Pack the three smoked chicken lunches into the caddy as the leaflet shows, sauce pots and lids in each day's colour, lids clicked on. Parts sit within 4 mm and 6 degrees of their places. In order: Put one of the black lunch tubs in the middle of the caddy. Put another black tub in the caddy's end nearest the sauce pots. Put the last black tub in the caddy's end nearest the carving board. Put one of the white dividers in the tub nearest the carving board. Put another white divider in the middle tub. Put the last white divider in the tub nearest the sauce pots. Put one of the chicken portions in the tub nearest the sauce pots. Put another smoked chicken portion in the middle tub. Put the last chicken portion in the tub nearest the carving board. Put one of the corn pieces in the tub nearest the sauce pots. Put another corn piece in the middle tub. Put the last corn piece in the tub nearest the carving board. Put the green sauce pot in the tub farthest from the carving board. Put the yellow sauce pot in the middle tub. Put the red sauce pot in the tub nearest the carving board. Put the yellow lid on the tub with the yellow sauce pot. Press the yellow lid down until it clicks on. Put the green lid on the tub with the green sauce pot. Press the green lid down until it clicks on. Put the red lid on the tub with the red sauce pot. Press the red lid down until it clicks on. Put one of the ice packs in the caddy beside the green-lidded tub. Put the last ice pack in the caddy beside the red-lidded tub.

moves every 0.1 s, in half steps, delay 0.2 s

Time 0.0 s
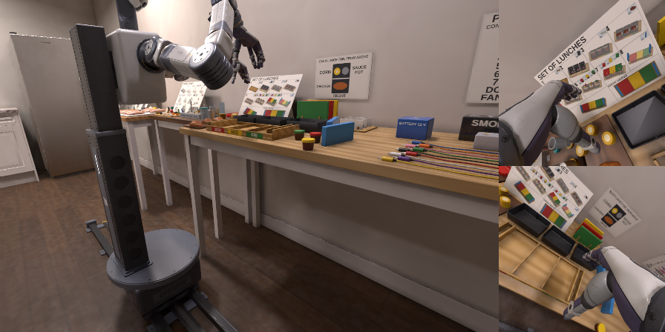C517 R500477523500600500571500570096t515488623i521606624m504606625r487607622l472604602e479483444 L489490639500600500429500430096t515512623i521394624m504394625r487393622l472396602e400472652

hold
R499512510500494500500
R497530528500482500500
R497554549500468500500
R496572566500458500500
R495586580500450500500
R494590584503448499500
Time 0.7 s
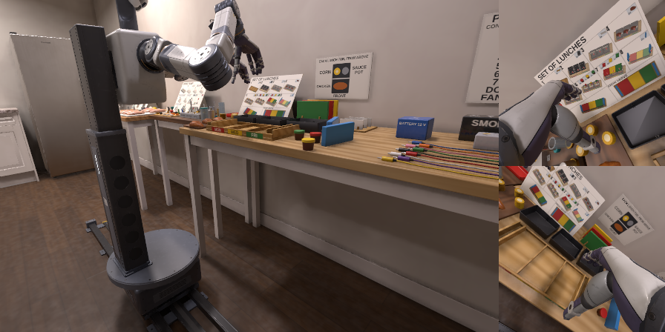C517 R500485530500600499560501580096t515488623i521606624m504606625r487607622l472604602e478484444 L489490639500600500429500430096t515512623i521394624m504394625r487393622l472396602e400472652

R493586582503450499500
R493582575503452499500
R494568563502460501500
R498550546502470501500
R500528527503482499500
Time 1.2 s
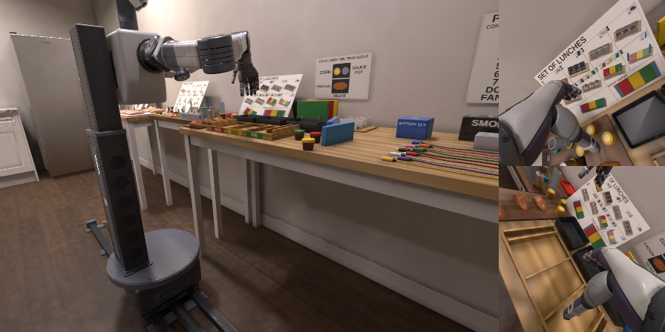C517 R498507550500600499520501598096t515488623i521606624m504606625r487607622l472604602e483475446 L489490639500600500429500430096t515512623i521394624m504394625r487393622l472396602e400472652

hold
R499502502
hold
hold
R500494500 L500496500
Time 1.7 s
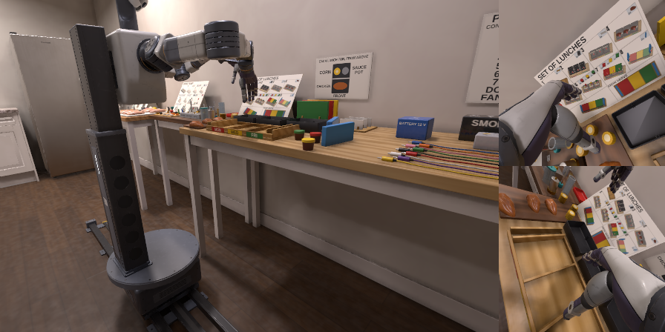C517 R498512555500600500509500600096t515488623i521606624m504606625r487607622l472604602e487467450 L489490639500600500429500430096t515512623i521394624m504394625r487393622l472396602e400472652

R500482500e500482500 L500482500e500482500
R500466500e500462500 L500464500e500464500
R500452500e502448501 L500450500e500450500
R498444499e502450501 L498446499e500448500
R500442500e500452500 L500444500e503448499
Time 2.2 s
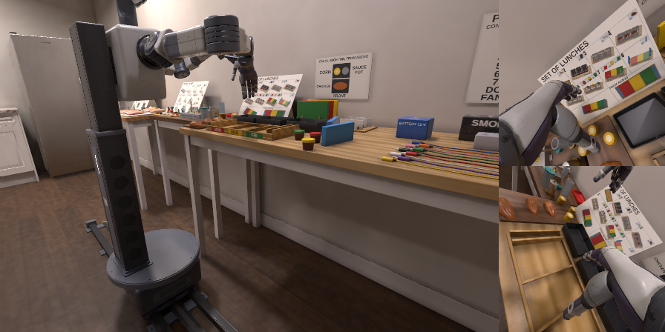C517 R498507555500600500509500600096t515488623i521606624m504606625r487607622l472604602e487463450 L489485639500600500429500430096t515512623i521394624m504394625r487393622l472396602e400468652

R500450500e500454500 L500452500e500454500
R500454500e500454500 L500454500e500454500
R500456500e500454500 L500456500e500454500
R500464500e500456500 L500464500e497460501
R500480500e500468500 L500480500e497474501
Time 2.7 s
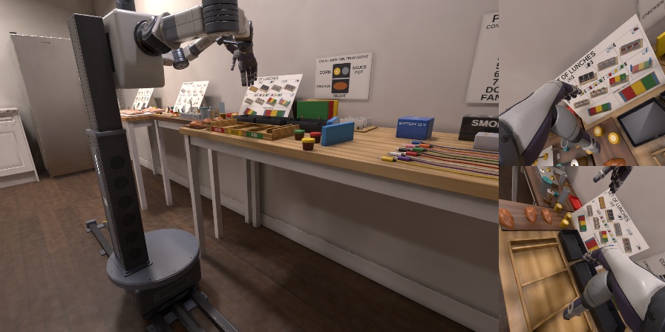C517 R498493555500600500509500600096t515488623i521606624m504606625r487607622l472604602e487451450 L489472639500600500429500430096t515512623i521394624m504394625r487393622l472396602e400455652

hold
hold
L502498501
hold
hold
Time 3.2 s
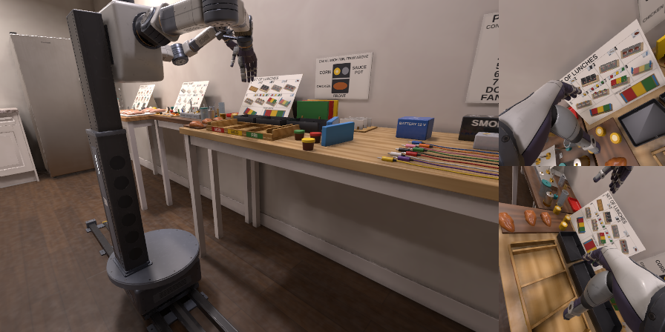C517 R498490555500600500509500600096t515488623i521606624m504606625r487607622l472604602e487444450 L489468639500600500429500430096t515512623i521394624m504394625r487393622l472396602e400450653

B500497501
B500491503
B500481505
B500470507
B499461510
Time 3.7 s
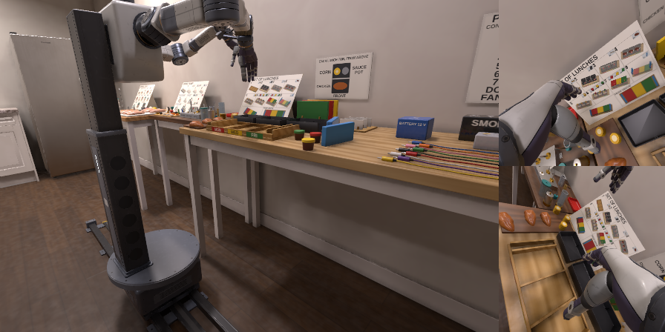C517 R499489555501600500509500600096t515488623i521606624m504606625r487607622l472604602e488444449 L489468638500600500429500429096t515512623i521394624m504394625r487393622l472396602e400450652

B499452513
B499445515
B498439516
B497435517
B496431518
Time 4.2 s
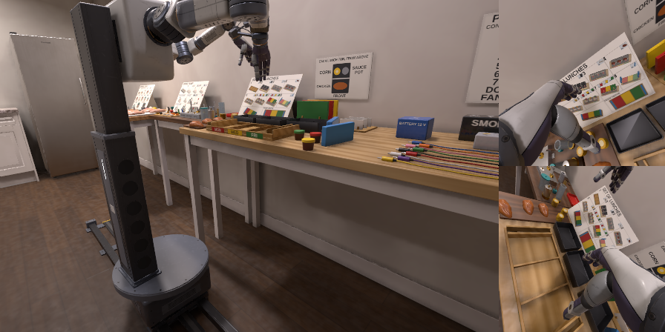C517 R515490543500600500504500600096t515488623i521606624m504606625r487607622l472604602e506444438 L502468626500600500432500426096t515512623i521394624m504394625r487393622l472396602e410450638

B495429519
B494428519
B493429519
B492431519
B491435518
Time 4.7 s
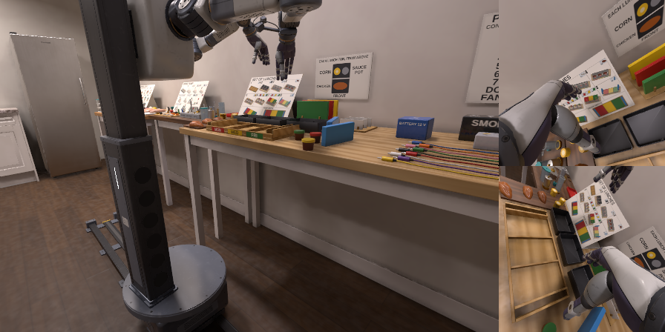C517 R538490525500600500498500600096t515488623i521606624m504606625r487607622l472604602e536444421 L520468607500600500437500422096t515512623i521394624m504394625r487393622l472396602e427450613

B491440516
B492445515
B493453513
B493461511
B494471508
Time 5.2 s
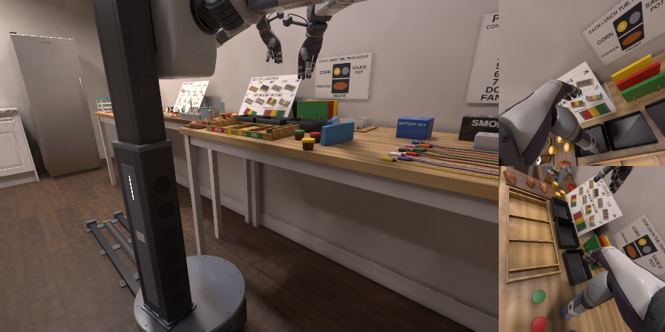C517 R558490509500600500492500600096t515488623i521606624m504606625r487607622l472604602e563444405 L535468590500600500442500418096t515512623i521394624m504394625r487393622l472396602e443450590

B496479505
B498489503
hold
hold
hold
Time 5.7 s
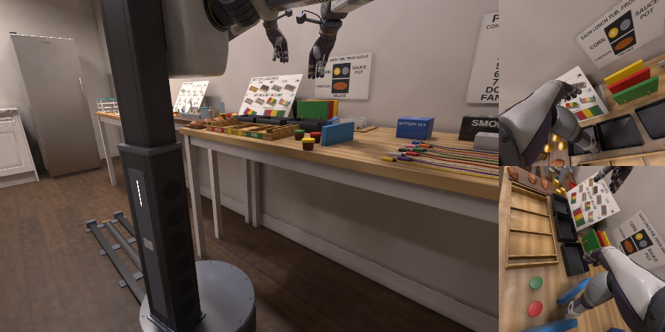C517 R566490503500600501489499599096t515488623i521606624m504606625r487607622l472604602e575444398 L541468583500600500444500417096t515512623i521394624m504394625r487393622l472396602e450449580

hold
hold
hold
hold
hold
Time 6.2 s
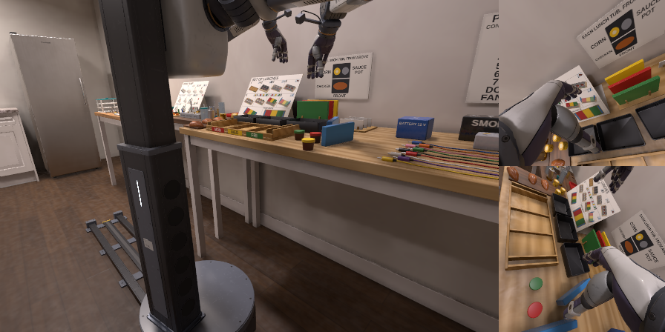C517 R565490504500600500489500599096t515488623i521606624m504606625r487607622l472604602e575444398 L540468584500600500444500417096t515512623i521394624m504394625r487393622l472396602e450450580

hold
E510500
E533500
E561500
E577500
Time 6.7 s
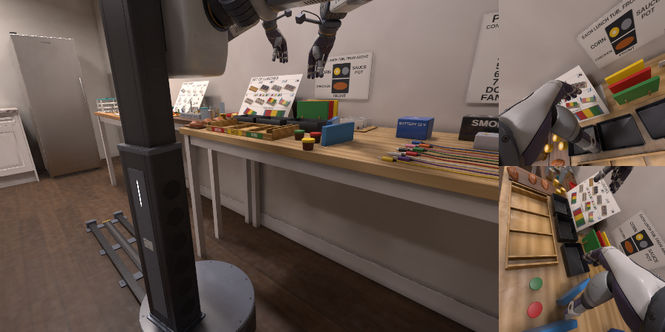C517 R565490504500600500489500599096t515488623i521606624m504606625r487607622l472604602e575444398 L540468584500600500444500417096t515512623i521394624m504394625r487393622l472396602e450450580

E571500
E548500
hold
hold
hold
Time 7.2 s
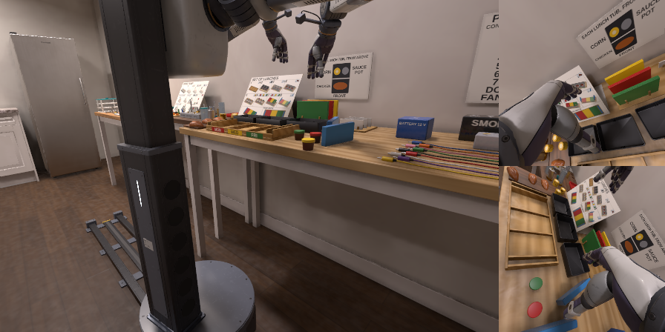C517 R565490504500600500489500599096t515488623i521606624m504606625r487607622l472604602e575444398 L540468584500600500444500417096t515512623i521394624m504394625r487393622l472396602e450450580

hold
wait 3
Lr500504501
Li501500500m501500500r500524499l501512505
Li502500500m502500500r501558481l504543504
Li502500500r502560455l507563480
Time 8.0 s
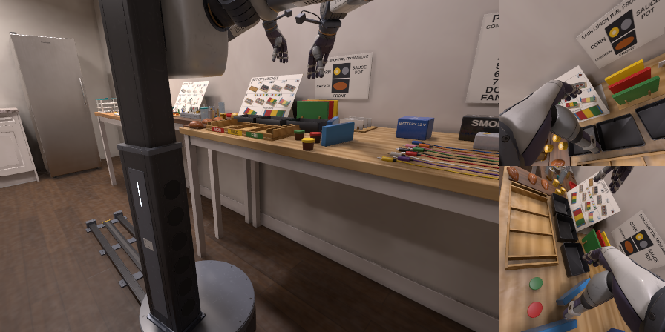C517 R565490504500600500489500599096t515488623i521606624m504606625r487607622l472604602e575444398 L540468584500600500444500417096t515512623i521394624m504394625r487396622l472396602e450450580

Lr503538450l506550456
Lr502511468l503522458
Ll500502476
Lr500500498l500499494
R500506506500504500500 L497508500t500492501i501511501m500508500r500499495l500499496
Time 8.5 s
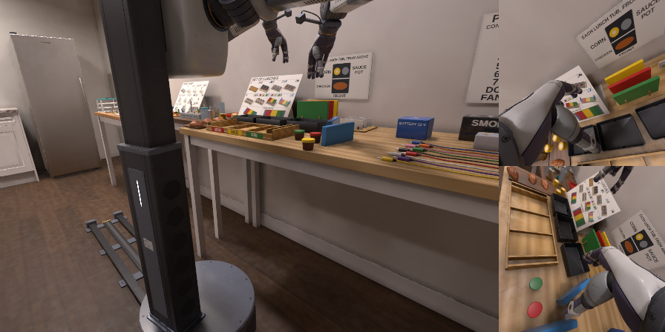C517 R565490504500600500489500599096t515488623i521606624m504606625r487607622l472604602e575444398 L540468584500600500444500417096t515512623i523394624m506394625r490461571l479462565e450450580

R497522527500520500500 L487530498503504497500t500488501i501515501m500512500
R494538548500536500500 L476556494505506496500t500487501i500513500m500512500
R491548563500544500500e531408589 L468578493506508495500t500488500i500511500m500512500
R486552570500548500500e534420613 L464588494508510493500t500487500i500512500m500512500
R486556573500550500500e532446633 L461596491508510493500t500487500i500513500m500512500
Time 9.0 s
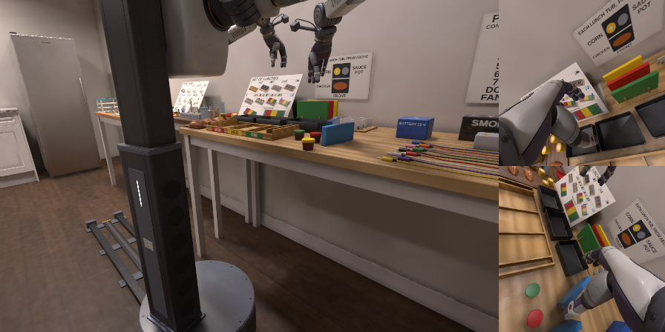C517 R565495510500600500507500600096t515488623i521606624m504606625r487607622l472604602e578437403 L537475583502600502442503419076t515499624i524410625m506406625r490460566l478461560e446454581

R486560575500554500500e525458658 L458602488509512492500t500488500i500512500m500512500
R487556571503550500500e511466657 L456610488509512492500t500489500i500512500m500512500
R488544560503542500500e500472632 L451618489511514491500t500491500i500512500m500512500
R491528539502528499500e495484589 L453618488508512491500t500491500i500505500m501512500
R494512518e495492546 L457616487508512491500t500491500i500505500m501505500
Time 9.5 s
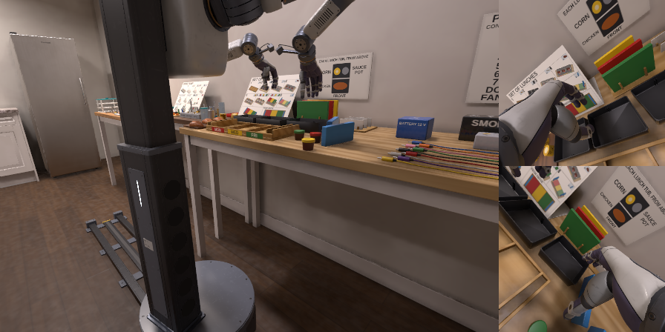C517 R562509528500600500548500588096t515488623i521606624m504606625r487607622l472604602e584421438 L527501581509599510434513426039t515481624i524429625m506425625r490460566l478461560e430470584

L470600489506508495500t500497500m500505500
L485574492t500496500
R503502497 L496546498t500494499i499504499m500505499r500500499
L500522500500500500500t500498500i499500500m500501500r499500500
Li500499500
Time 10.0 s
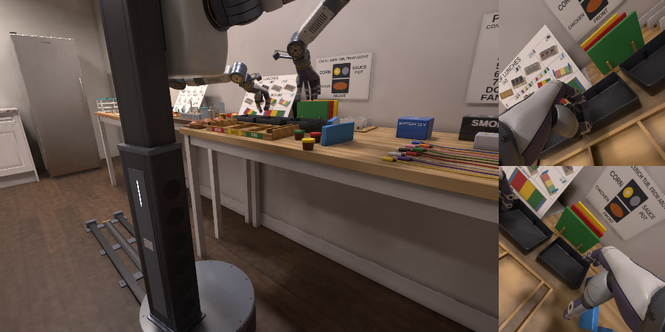C517 R561512531501600500556500583096t515488623i521606624m504606625r487607622l472604602e583419450 L519526578515598514430520432022t515472625i524436625m506436625r490460566l478461560e415484580

L500500500
Lm500499500
L500510500r501500500
L500530500e497506497
L500546500
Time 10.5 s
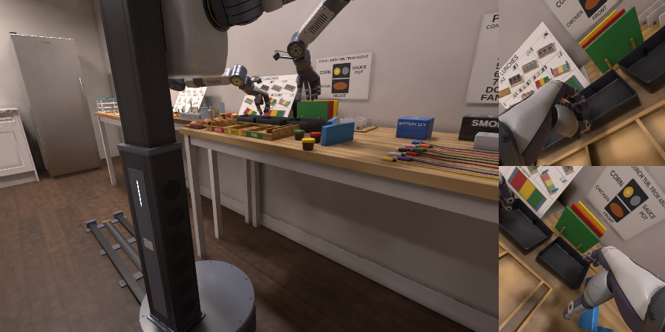C517 R561512531501600500556500583096t515488623i521606624m504606625r487607622l472604602e583419450 L519528579515598514430521432020t515471624i524436625m506436625r489460566l478461560e414485580

L500546500
L499536498
hold
L500504500
hold
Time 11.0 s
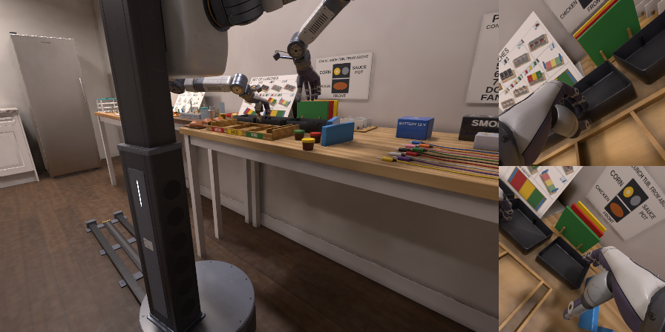C517 R561512531501600500556500583096t515488623i521606624m504606625r487607622l472604602e583419450 L519537579515598514430520432020t515471624i524436625m506436625r490460566l478461560e414488578

Lt500495500i500505500m500505500
L500500500
Lt500495500i500505500m500505500
Lt500495500i500505500m500505500
Lt500495500i500505500m500505500
Lt500495500i500505500m500505500
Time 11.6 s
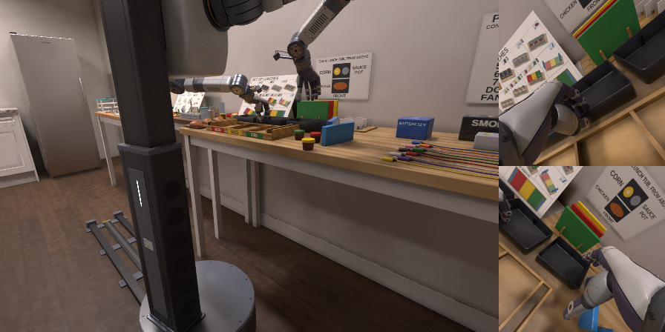C517 R561512531501600500556500583096t515488623i521606624m504606625r487607622l472604602e583419450 L519537579515598514430521432010t515466625i524441625m506441625r490460566l478461560e414489577

Lt500495500i500506500m500506500
Lt500495500
Lt502484493i498508496m499508495r500500499l501500499
Lt505466481i495516491m498516489r500500497l501500497
Lt508453466i494524486m498523483
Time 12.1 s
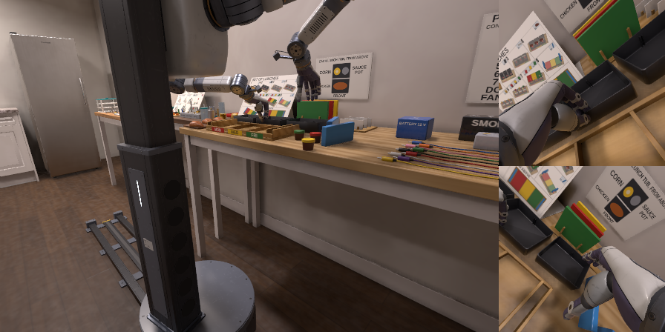C517 R561512531501600500556500583096t515488623i521606624m504606625r487607622l472604602e583419450 L519537579515598514430521432000t515461625i524447626m507447627r490460566l478461560e414489578

Lt508455469r500500497l501500497
Li499526486m497522486r500500497l501500498
Lt506458470m498522485l500500498
Lr500500497l500500498
hold
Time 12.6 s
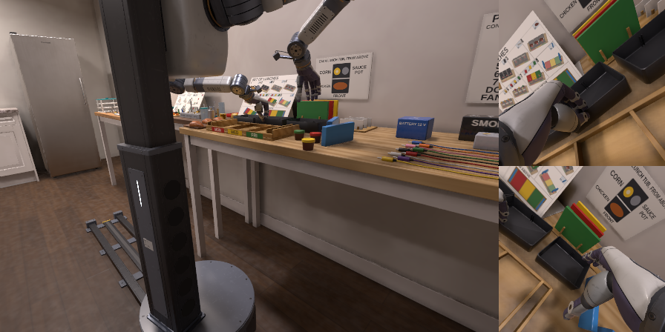C517 R561512531501600500556500583096t515488623i521606624m504606625r487607622l472604602e583419450 L519537579515598514430521432000t517458623i522446625m506448625r491460562l480461556e414489577

Lt505458471r499500497l500499498
hold
Ri501500500r500494501l500499501
Ri502500500m501500500r500467498l502482507 Lr500499499l500499498
Rm502500500r502438474l505451500
Ri502500500r502445453l507437474
Rr503469452l505457454 Lt504458471r500499499l500499499
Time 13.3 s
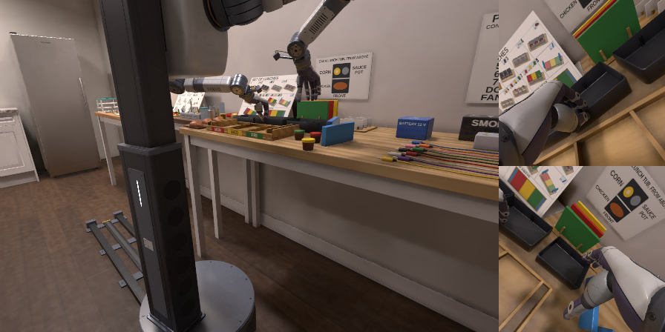C517 R561512531500600500556500583096t515488623i522605624m504606625r487596623l472600605e583419450 L519537579515598514430521432000t517458623i522446625m506448625r490460558l478460552e414489577

Rr501493472l503484459
Rr500499491l500500480
Rr500500498l501500497 Lr500498499
Rt500510501i500486501m500489500r500501496l500500498 L500486500
Rt500512501i500485501m500488500 L499458498
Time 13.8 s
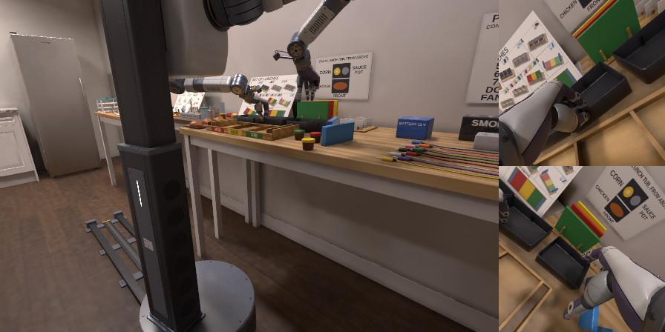C517 R561512531501600500556500583096t515488623i524605624m506606625r490539570l478539562e583419450 L519537579515598514430521432000t516458623i522446625m506448625r490459556l478458551e414489577

Rt500513501i500487500m500488500 L492436497500506500500e490468519
Rt500512500i500489500m500488500 L478428493500518500500e470456526
Rt500513500i500488500m500488500 L469438492500534500500e448450526
Rt500512500i500488500m500488500 L471458491500550500500e436448523
Rt500511500i500488500m500488500 L472476492498562501500t503458472m498522486
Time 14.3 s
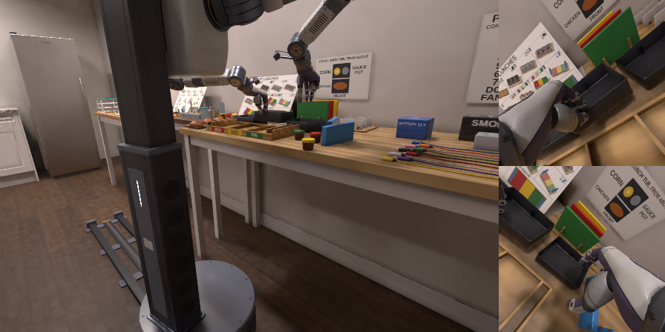C517 R561512531500600500556500583072t515503624i524588625m506591625r490540566l478539560e583419450 L517527578515598514427521435000t516458623i522446625m506448625r490457556l478458550e411483581

Rt500510500i500488500m500488500 L472486492498566501500
Rt500510500i500488500m500488500 L472486492497568500500
Rt500509500i500494500m500489500 L470488489497568500500
Rt500509500i500496500m500495500 L469490492499564498500
Rt500503500m500496500 L472494495499558498500
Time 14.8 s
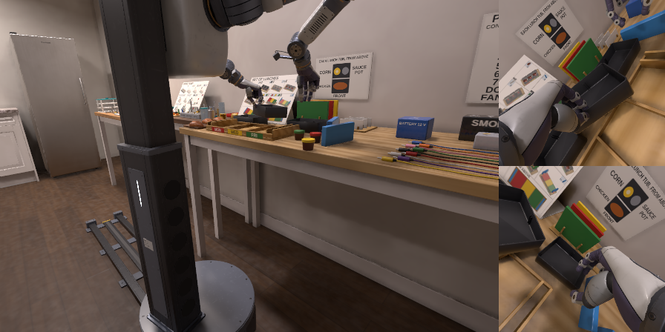C517 R561512531500600500556500583035t515520624i524568626m506572625r490540566l478539560e583419450 L510520575519598504404519480000t516458623i522446625m506447625r490457556l478458550e396469586

Rt500504500 L475494495499554498500
Rt500505499i499497499m500496499r500500499l501501499 L478496495499556498500e495510497
Rt500502500i500500499m501499500r501500500 L478496493499560498500e502536493
Ri500501500 L479498491499564498500
Rm500501500 L479498491499564498500
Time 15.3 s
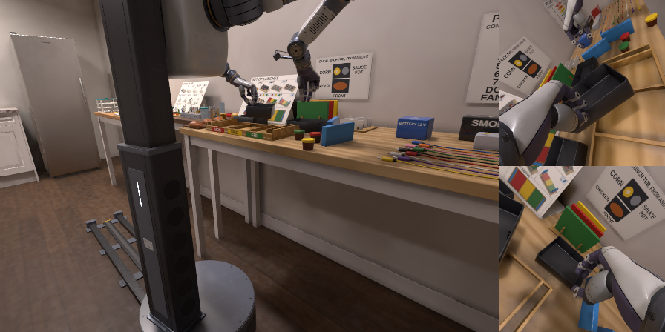C517 R561512531500600500556500583021t515529624i524564625m506564625r490540566l478539560e583419450 L503518573518598494407519531000t516458623i522446625m506447625r490457556l478458550e392459587

L477504491499550498500t502459473m498522485
Rr499500500 L474512491499528498500
L481512493
L489506496498502501500
hold
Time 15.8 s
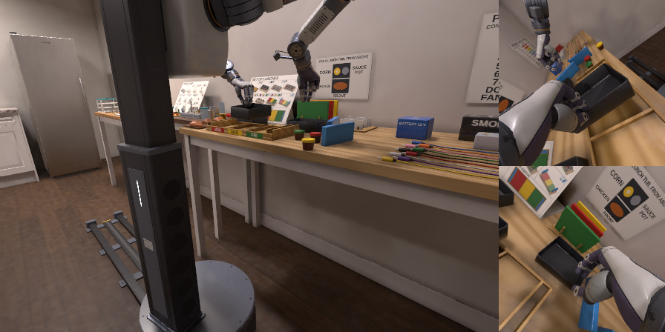C517 R561512531500600500556500583021t515529625i524565625m506564625r491540566l479540559e583419450 L497519570516598486430521568000t515458623i522446625m506447625r490457556l478458550e395466586

hold
hold
hold
L498514504492510488500
L498528507485518476500
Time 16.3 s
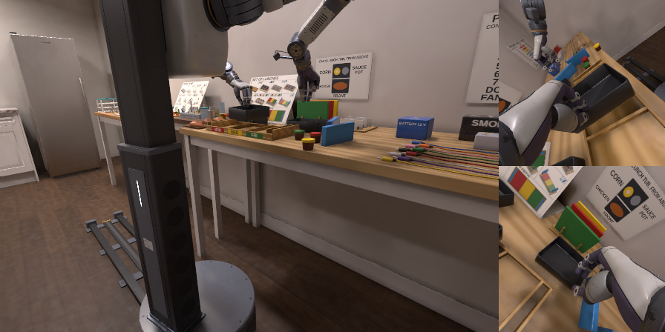C517 R561512531500600500556500583021t515529625i524565625m506564625r490540566l479540559e583419450 L495519570515598485430521569000t515458623i522446625m506447625r490457556l478458550e394466586

L495540507486514475500
L495538504494504481500
L494534500499500490500e492518491
L496528498e499510496
L496520498e500506497
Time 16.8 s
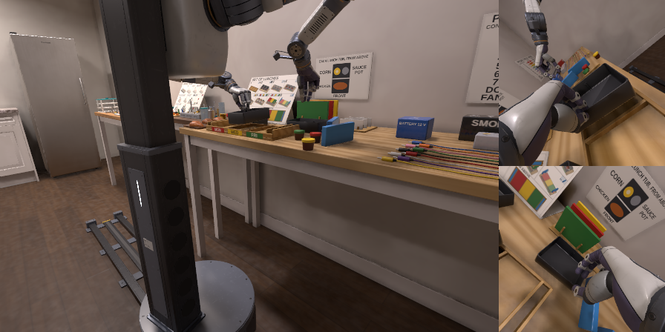C517 R561512532500600500556500583021t515529625i524565625m506564625r490540566l479540559e583419450 L495526571527593476441536572000t515458623i522446625m506447625r490457556l478458550e393475583

L494514500e496504498
L497512500500500503500
L500514500500500506500
L504514499501500510500t508457470i495525486
L508514501500500513500
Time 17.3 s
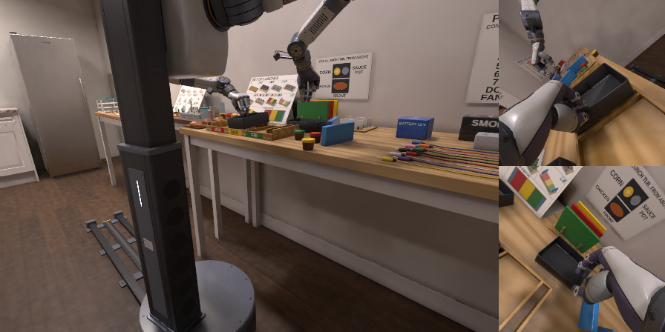C517 R561512531500600500556500583021t515529625i524565625m506564625r490540566l479540559e583419450 L494531570528593477441536572000t515458623i522446625m506447625r490457556l478458550e393476582

L510512502500500513500
L508510501499500511500
L504506499501500507500
hold
hold
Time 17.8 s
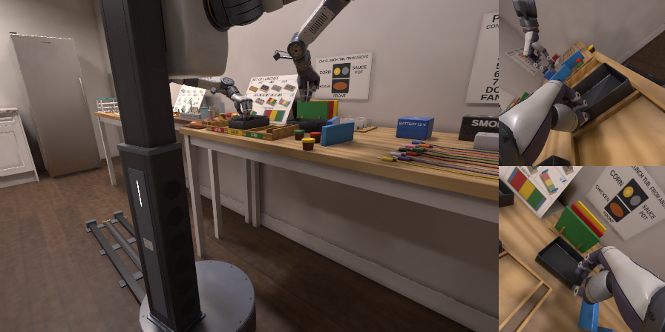C517 R561512531501600500556500583021t515529625i524565625m506564625r490540566l479540559e583419450 L496535570519595477438530572000t517457623i523446625m506447625r490457556l478458550e398476583

hold
Lt504466480i496519490m498517489
Lt501487495i499507497m499506497
Lt500501500i500499500m500499500
Lt500503500i501497500m500497500
Lt500505500i500496500m500496500
Lt499508500i500494499m500493499r500502504l500502504
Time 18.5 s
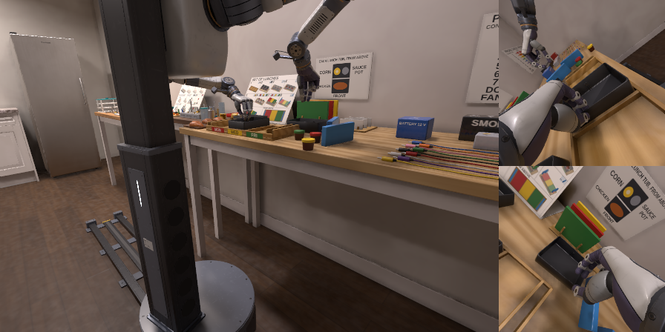C517 R561512531501600500556500583021t515529625i524565625m506564625r490540566l479540559e583419450 L496535570518596477437529572000t517459623i523444626m506445626r490457556l478458550e398476584

Lt499508501i500495500m500495500l500501503
Lt499505501i500498500r500502507l501502506
Lr500500504l501501503
Lr500500504l500500502
Ll500500502
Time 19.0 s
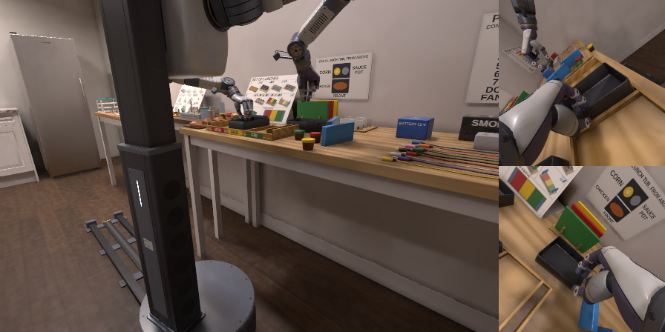C517 R561512531501600500556500583021t515529625i524565625m506564625r490540566l479540559e583419450 L496535570518596477437529572015t516468624i523438625m507439625r490459562l478460555e398476583

Lr500500502
Lr500500502
Ll500500502
R503498497500502500500 Lr500501501
R510494494502504499500
R522490489503506497500
R534486481503508495500
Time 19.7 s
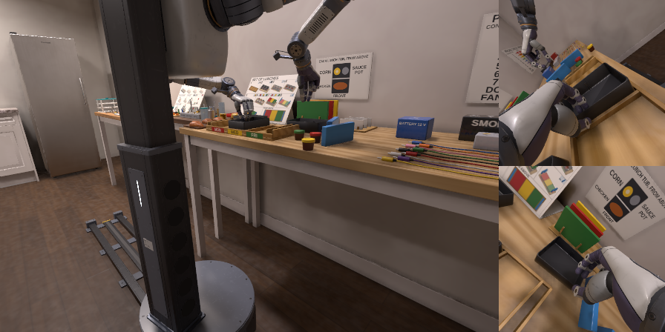C517 R562512531501600500556500583021t515529625i524565625m506564625r490540566l479540559e583419449 L496535570518596477437529572015t515468624i523439625m507439625r490460566l478461559e398476583

R545480472503510495500e499494453
R554476464505514493500e497494442
R559474458506516492500e497498432
R558474451506518492500e496508422
R557474446508520493500e494518413
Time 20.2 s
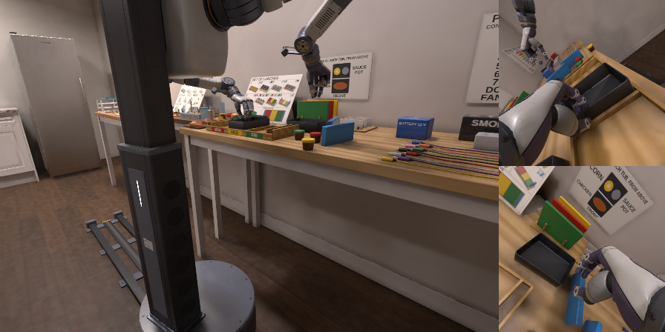C517 R572507525505600503564494577021t515529625i524565625m506564625r490540566l479540559e583419439 L496535570518596477437529572015t515468624i523439625m507439625r490460566l478461559e398476583

R553478442510520494500e488526410
R547480441512520495500e485536405
R538484443513522500500e482550408
R531492447511522501500e480564415
R523498454511520501500e477574425
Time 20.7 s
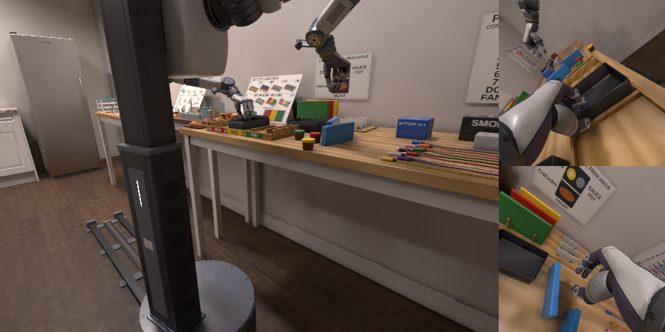C517 R586501511511599511575484564021t515529625i524565625m506564625r490540566l479540559e581424417 L496535570518596477437529572015t515468624i523439625m507439625r490460566l478461559e398476583

R516504463511516501500e472584437
R506510474508514501500e477588451
R503514485504512502500e481598472
R498518494501510502500e485596489
R492516509e488592505
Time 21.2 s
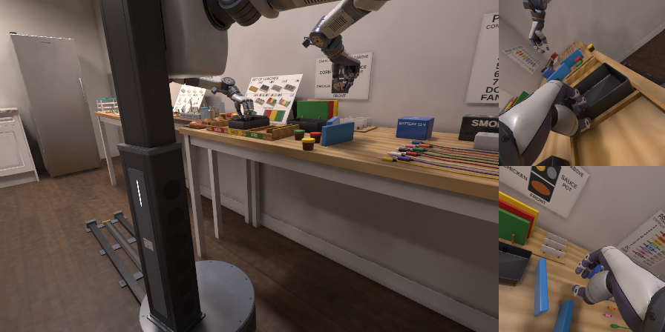C517 R590501501512598518585480549021t515529625i524565625m506564625r490540566l479540559e575444398 L496535570518596477437529572015t515468624i523439625m507439625r490460566l478461559e398476583

R483520517498502501500e491592521
R476514531498498504500e495590534
R469512540497492503500
R462506551497488503500
R457500558497486500500
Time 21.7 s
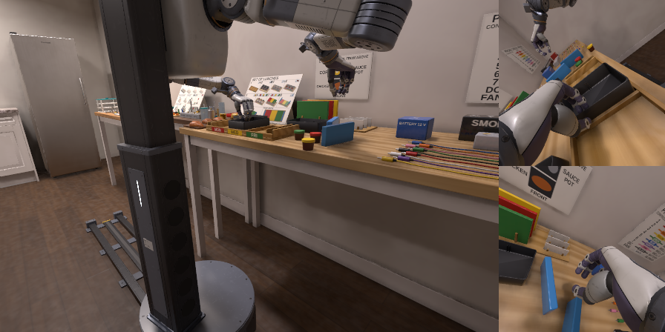C517 R586506505510598518586482548021t515529625i524565625m506564625r490540566l479540559e572468401 L496535570518596477437529572015t515468624i523439625m507439625r490460566l478461559e398476583

R454494560497486500500e504554573
R451488560497484497500e506542574
R452484557496482495500e506532574
R453480553498482494500e504526573
R455478549498484494500e506518569
